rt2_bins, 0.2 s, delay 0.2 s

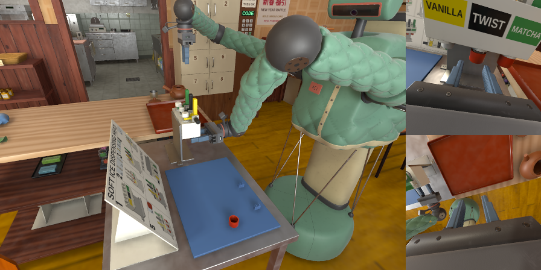R 624 -409 323, 0 0 -100, -15 -99 0, 36. L 706 -146 64, 99 -10 -6, -10 -99 0, 41. Base. Camera 993 563 519, -37 -78 -50, -91 42 1

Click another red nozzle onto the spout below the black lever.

0 128 128 128 128 128 128 172 128 128 128 128 128 128 253 128 128 128
